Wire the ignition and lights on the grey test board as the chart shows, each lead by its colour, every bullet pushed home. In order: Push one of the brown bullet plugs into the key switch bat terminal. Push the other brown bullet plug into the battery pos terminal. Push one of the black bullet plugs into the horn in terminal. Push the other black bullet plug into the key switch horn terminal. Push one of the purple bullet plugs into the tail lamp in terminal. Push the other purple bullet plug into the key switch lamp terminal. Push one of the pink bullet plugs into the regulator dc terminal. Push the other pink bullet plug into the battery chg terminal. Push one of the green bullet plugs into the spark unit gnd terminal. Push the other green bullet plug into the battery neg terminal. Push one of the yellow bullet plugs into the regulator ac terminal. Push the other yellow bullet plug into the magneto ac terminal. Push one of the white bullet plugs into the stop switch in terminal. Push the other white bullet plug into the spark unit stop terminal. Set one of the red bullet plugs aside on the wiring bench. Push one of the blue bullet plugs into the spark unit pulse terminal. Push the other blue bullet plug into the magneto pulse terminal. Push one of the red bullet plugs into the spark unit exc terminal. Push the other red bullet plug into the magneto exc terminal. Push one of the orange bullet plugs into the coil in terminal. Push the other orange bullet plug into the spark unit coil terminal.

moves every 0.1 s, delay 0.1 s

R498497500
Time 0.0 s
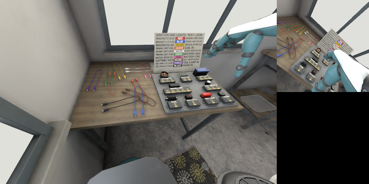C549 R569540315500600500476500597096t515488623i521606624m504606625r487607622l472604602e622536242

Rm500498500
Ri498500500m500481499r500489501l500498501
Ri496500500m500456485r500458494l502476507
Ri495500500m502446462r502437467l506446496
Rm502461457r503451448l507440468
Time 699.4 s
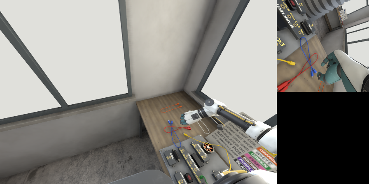C540 R584656344483589542409502459013t515528624i515567626m507544574r490540566l479539559e613581260

R524502468504477504500
R520502471503481503500
R513501476502486502500
R508501481501491501500
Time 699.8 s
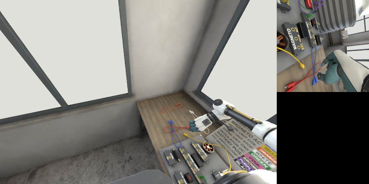C540 R592657334466585540425500434013t515528624i515567626m507544574r490540566l479539559e614579260

R504499488
hold
hold
hold
hold
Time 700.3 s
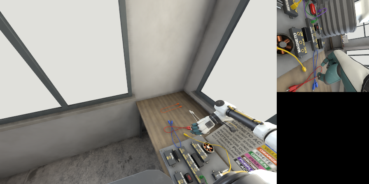C540 R594658331463585538428500430013t515528624i515567626m507544574r490540566l479539559e614579260

hold
R499498495
R499499494
hold
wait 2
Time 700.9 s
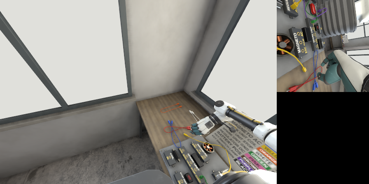C540 R594659330463585538428500430013t515528624i515567626m507544574r490540566l479539559e614579260

R499502497500500499500
R498509498500500498500
R496521500498502497500
R495529501497503495500
R493535502495503495500
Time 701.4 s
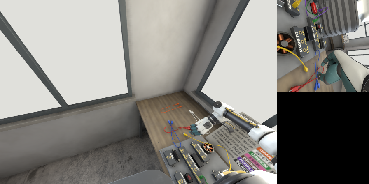C540 R594663331465586537428500431013t515528624i515567626m507544574r490540566l479539559e612586260

R492535503495502494500
R493530502496502496500
R495523500498502497500
R498515498500501498500
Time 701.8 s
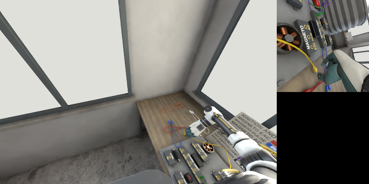C540 R591677333471590531426499433013t515528624i515567626m507544574r490540566l479539559e601604263

R498511497
R499506498
R500503498
hold
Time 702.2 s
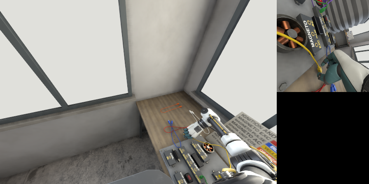C540 R590682334472591531425500433013t515528624i515567626m507544574r490540566l479539559e598608265

hold
hold
Rt500504500i500494500
hold
Rt500504500i501493499
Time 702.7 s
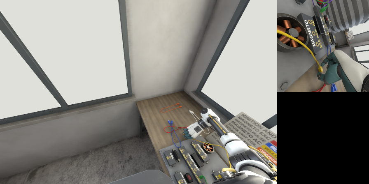C540 R591683334472591531425500433011t515529624i515565626m507544574r490540566l479539559e597608265

Rt500504500i501493499
Ri501495500
Rt500504500i500496500
Rt500504499i500497499m500500499
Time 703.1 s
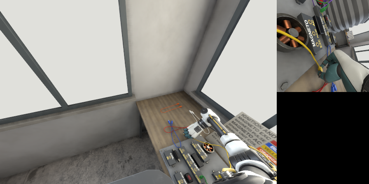C540 R591683334472591531425500433003t515533624i516558626m507544574r490540566l479539559e597608265

Rt501509497i501492496m500500497r500500497l500500498
Rt501513495i502487494l501500497
Ri502488495m500500497r500500497
Rt501513496i502487496m500500497r500500497l501501498
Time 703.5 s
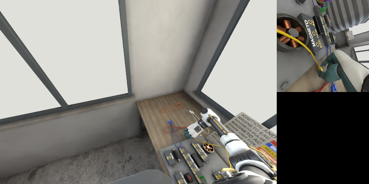C540 R591683334472591531425500433001t515534624i516557625m507544572r490540564l479539558e597608265

Rm500500497r500500497l500500498
Rm500500497r500500497l500500498
hold
R499498497t502516494i503484493m500500497r500501497l500501498
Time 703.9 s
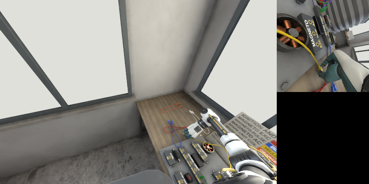C540 R591683334472591531425500433001t515534624i516556625m507544568r490540560l479540555e597608265

R499496497t502517494m500500497l500501498
R499492497500501499500t502518494i503483493m500500497l500501498
R500487497499502498500m500500497r499501498l500501498
R500481497496505495500m500501498
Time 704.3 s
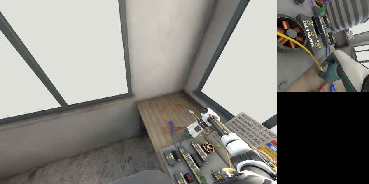C540 R591681334473591531425500434000t515535624i516556625m507544565r490541557l478541552e598608264

R499473497492509493500
R498468494487514490500r500502499
R499466491481519487500
R502468485476522485500
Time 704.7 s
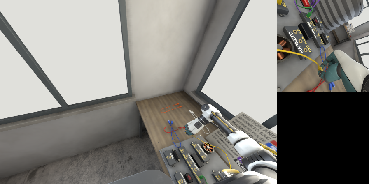C540 R591671332486597521417500445001t515535624i516556625m507545563r490542556l478542551e603602262

R505473480472525486500
R508479473470525488500
R511485468470524491500
R514492463472521493500
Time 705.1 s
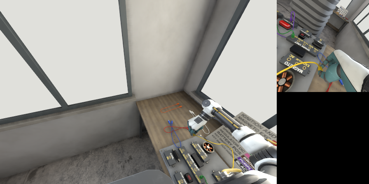C540 R594662324504599483403500474001t515535624i516556625m507545563r490543556l478542551e607596262

R515497460475518495500
R514501460479514497500
R513505461483511499500
R512508465487507499500
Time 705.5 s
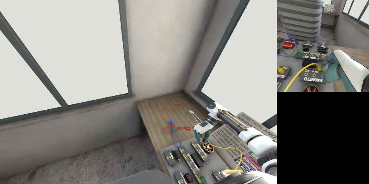C540 R599661309501587451400500497001t515535624i516556625m507545563r490543556l478542551e609592261

R510511470491504499500
R507512475494502499500
R504511481497501500500
R502509486
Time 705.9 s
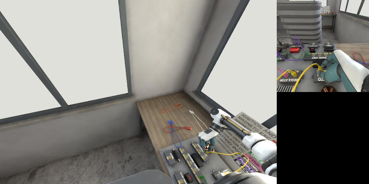C540 R603666298498581441400500503001t515535624i516556625m507545563r490543556l478542551e609593258

R501506491499500499500
R500503494500500499500
hold
hold
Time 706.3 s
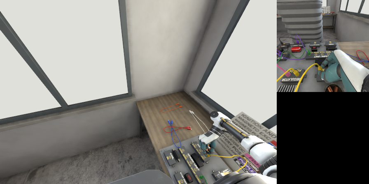C540 R603668296498579439400500503001t515535624i516556625m507545563r490543556l478542551e608595257

hold
R499500498
R499502498
R498504498
R498505498
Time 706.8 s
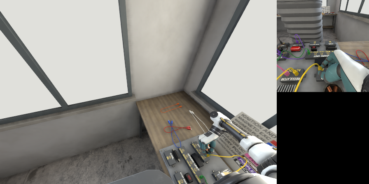C540 R603669296498580440400500503001t515535624i516556625m507545563r490543556l478542551e608596257

R498504497
R499502497
hold
hold
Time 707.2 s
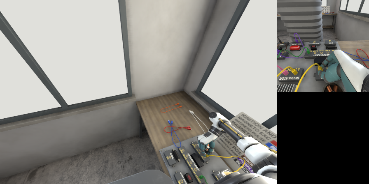C540 R603671297498580440400500503001t515535624i516556625m507545563r490543556l478542551e606599257

hold
hold
R499499496
R499500496
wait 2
R499499497
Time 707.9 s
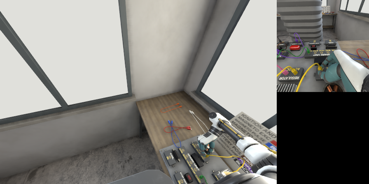C540 R603672296498580440400500503001t515535624i516556625m507545563r490543556l478542551e606599257

Rt503519493i504481492
R499500498t503520493i504480491
R498501498
R498502498t503521492i497480490
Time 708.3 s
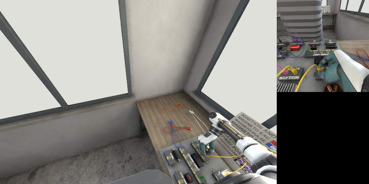C540 R603672297498580440400500503000t516535624i523555625m507545563r490543556l478542551e606600258

R499502498501500500500t504521492i503481492
hold
hold
hold
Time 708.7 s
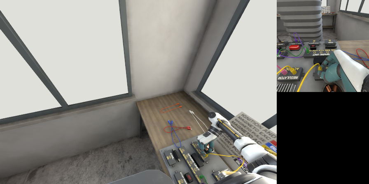C540 R603672297498580440400499503001t516534624i516555625m507545563r490543556l478542551e605601259

hold
hold
R500501497t502524490i504477489
R501502497t503528488i505473486
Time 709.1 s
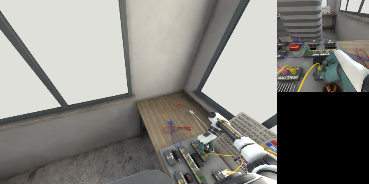C540 R603672298498580440400499503001t516535624i516556625m507545563r490543556l478542551e605601259

R501503496t503529487
R500503496
R500503496
hold
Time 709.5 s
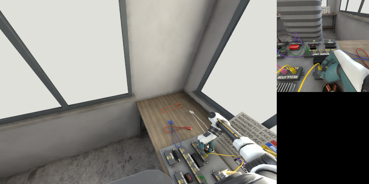C540 R604673298498580439400499503000t517535624i517556625m507545563r490543556l478542551e604602259

hold
R500503495t503531485i505470483
Rt503533484i506468481
R499503494i506467481
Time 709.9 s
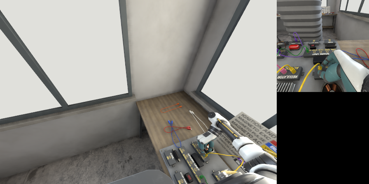C540 R604673298498580439400499503000t517535624i517556625m507545563r490543556l478542551e604602260

hold
hold
R499504495
hold
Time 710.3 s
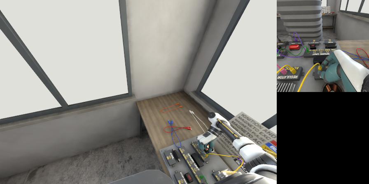C540 R604673298498580440400499502000t517535624i517555625m507545563r490543556l478542551e604602259

hold
hold
R499501495
hold
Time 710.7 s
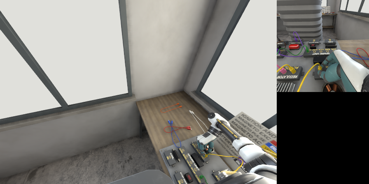C540 R603674297498580440400499503000t516535624i517555625m507545563r490543556l478542551e604603259

hold
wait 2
R500499496t503530486i506471484
R500498496t503528488i505474486
R500497496t502526490i504476488
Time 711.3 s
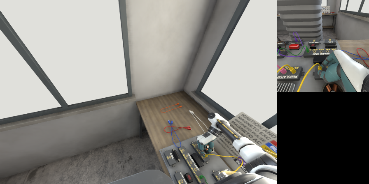C540 R603674297498580440400499503000t516535624i516555625m507545563r490543556l478542551e604602259

Rt502524490i504477489
R499497496t502523491i504478490
Rt503522491
Ri503479490
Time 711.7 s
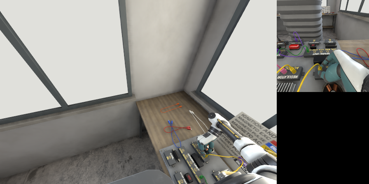C540 R603673297498580440400499503001t515535624i516556625m507545563r490543556l478542551e604602258

Rt503521492
Ri504479491
Rt502511497i501489496
Rt499500500i499500500
Rt500498500i500502500
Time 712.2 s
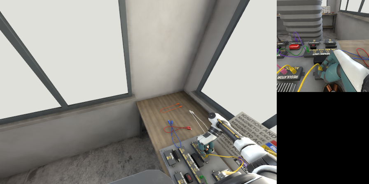C540 R603673297498580440400499503001t515534624i516556625m507545563r490543556l478542551e604602258

Rt500497500i500504500
Rt501496500i500506500m500500502r500499502l500499501
Ri499506500m500499506r500496503l501497503
Rt500499500i499503500m500499504r500498506l501498505
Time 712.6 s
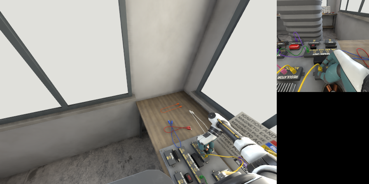C540 R603673297498580440400499503007t515531624i516560625m507545564r490543556l478541551e604602258

Rm500498505r500499504l500499503
R499498497m499499504r500500503l500500502
R499497498m499499504r500500502l500500502
R499495500r500500502
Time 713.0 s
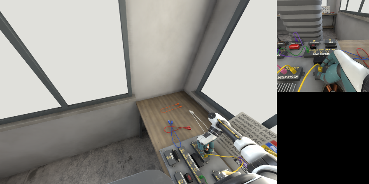C540 R603673297498580440400499503009t515530624i515564625m507543570r490540561l478539556e604602258

R499492502m500500502r500500502l501500502
R500487507502501499500r500500502
R500483513505503499500m500501502r500500502l500500502
R501479521509506499500r500500502
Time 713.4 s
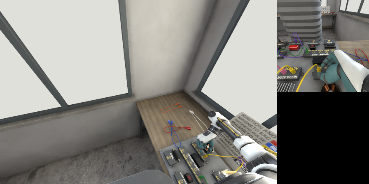C540 R603671299498580440400499503009t515530624i515564625m506543573r490540564l479539558e604601259

R502477529513508499500l500500501
R504478536518512498500
R505479543522516496500
R507483548525520494500
